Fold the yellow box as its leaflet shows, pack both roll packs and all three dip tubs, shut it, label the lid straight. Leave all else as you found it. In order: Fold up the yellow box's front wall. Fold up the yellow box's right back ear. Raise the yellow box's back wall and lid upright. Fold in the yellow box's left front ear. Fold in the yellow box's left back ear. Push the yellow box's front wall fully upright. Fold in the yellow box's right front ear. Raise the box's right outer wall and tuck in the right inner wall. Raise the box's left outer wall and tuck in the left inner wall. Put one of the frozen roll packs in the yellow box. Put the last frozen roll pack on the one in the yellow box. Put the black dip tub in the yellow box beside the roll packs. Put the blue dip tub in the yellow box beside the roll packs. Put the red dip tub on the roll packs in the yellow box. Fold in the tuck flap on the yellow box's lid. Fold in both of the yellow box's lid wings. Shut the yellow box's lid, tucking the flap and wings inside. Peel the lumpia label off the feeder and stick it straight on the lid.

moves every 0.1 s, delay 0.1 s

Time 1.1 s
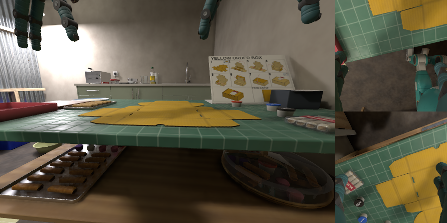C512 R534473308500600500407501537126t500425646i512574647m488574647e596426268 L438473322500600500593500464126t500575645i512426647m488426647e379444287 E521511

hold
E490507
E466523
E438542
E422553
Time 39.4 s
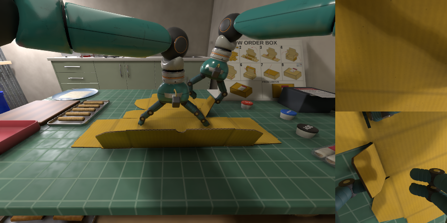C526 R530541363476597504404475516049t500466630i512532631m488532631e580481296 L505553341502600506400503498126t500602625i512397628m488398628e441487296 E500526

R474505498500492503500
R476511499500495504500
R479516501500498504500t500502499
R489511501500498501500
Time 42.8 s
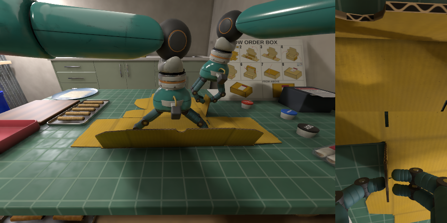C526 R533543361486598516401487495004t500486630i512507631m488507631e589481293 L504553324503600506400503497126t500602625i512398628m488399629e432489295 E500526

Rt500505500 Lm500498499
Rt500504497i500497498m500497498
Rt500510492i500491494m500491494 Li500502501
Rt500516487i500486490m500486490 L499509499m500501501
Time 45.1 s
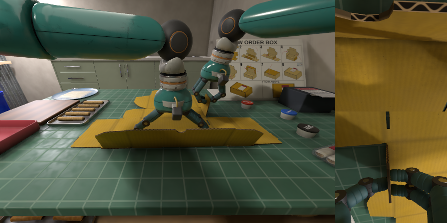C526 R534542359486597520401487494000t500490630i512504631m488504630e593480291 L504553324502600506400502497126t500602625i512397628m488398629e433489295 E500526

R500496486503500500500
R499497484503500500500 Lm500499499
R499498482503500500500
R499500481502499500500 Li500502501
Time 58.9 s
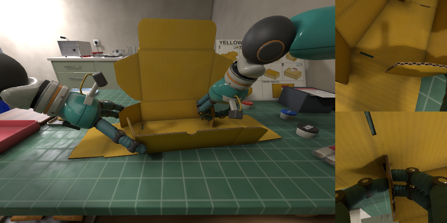C526 R533547340486587548401486496000t500490627i512505631m488505629e609485280 L478542320569561539547503412126t500583640i512414638m488414638e376493257 E500526

Li500503502m500501501
L501500500
L501501500500501500500
L501501501t500499501
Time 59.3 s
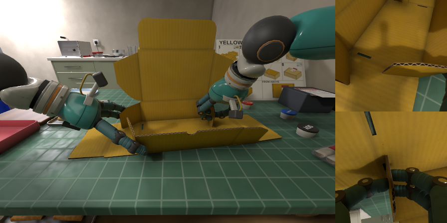C526 R533547340486587548401486496000t500490627i512505631m488505629e609485280 L478542319570561538546503411126t500582640i512414639m488415639e375493257 E500526

hold
R500501501500500500500 L500501501i500503502m500501501
Lt500499501m500502501
Lt500499501i500504502
Lt500497501i500504502m500503501
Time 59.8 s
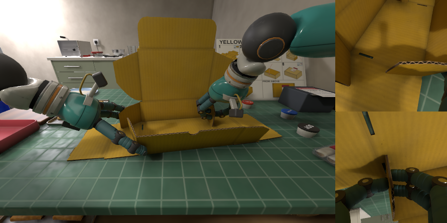C526 R533546339486587548401487496000t500490628i512504631m488505630e608485280 L478542319570561538545503411126t500581641i512416640m488416640e375493257 E500526

Lt500496502i500505503m500503502
Lt500495502m500503502
Li500505503m500503502
R501505500499500501500 L501501500t500495503i500505503m500504502
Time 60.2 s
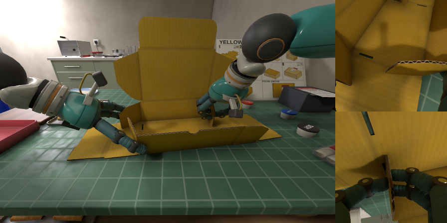C526 R533546339486587548401487496000t500490628i512504631m488505630e608485280 L478542319570561538545503411126t500579643i512418641m488419642e375493257 E500526

R501512498498501501500 L502500500t500494503i500506503m500504502
R501516497 L502500499499501500500t500493503i500507503m500505502
R501516496 L502500499t500492503i500508504m500506503
R501516496497500501500 L502500500500501500500t500490504i500513506m500509504
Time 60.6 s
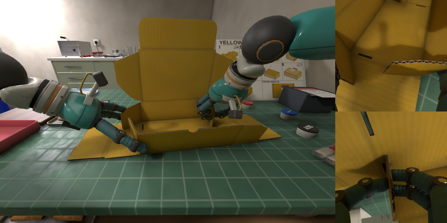C526 R533547340486586548401486496000t500490627i512505631m488505630e608486280 L479542318570561537545503411126t500573645i512421643m488423644e376493258 E500526

Lt500490504i500514506m500509504
Lt500489504i500513506m500509504
Lt500487503i500513505m500510504
L500501502t500487501i500513503m500510503
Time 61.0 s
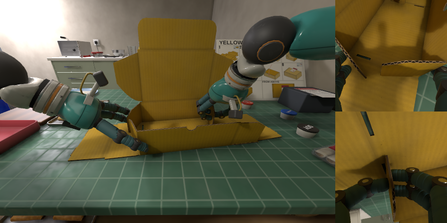C526 R533547340486587548401486496000t500490627i512505631m488505629e609485280 L479541318570561536544503410117t500565649i512429648m488433648e376492258 E500526

Lt500488501i500512503m500508503
Lt500489501i500511502m500506502
Lt500489501i500509501m500505501
Lt500489500i500510501m500504500
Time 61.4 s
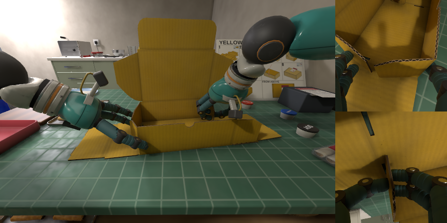C526 R533547340486587548401486496000t500490627i512505631m488505629e609485280 L479541318570561536544502410103t500559649i512436649m488442651e376493258 E500526

Lt500488499i500509500m500504499
L503501502500501501500t500488499i500510500m500504499
L508501501500503501500t500490499i500509500m500503498
L514500501501505501500t500495499i500507500m500499498
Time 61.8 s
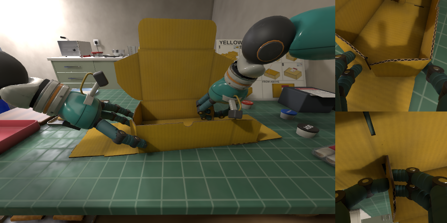C526 R533547340486587548401486497000t500490627i512505631m488505629e609485280 L480542318570562536543503410093t500553648i512438648m488448651e376493259 E500526

L520499501501506501500t500499499m500495498
L524500503501507501500t500503500i500506501m500493499
L527500505501509501500t500509500i500505501m500492498
L522500506500508502500t500516499i500495500m500488498
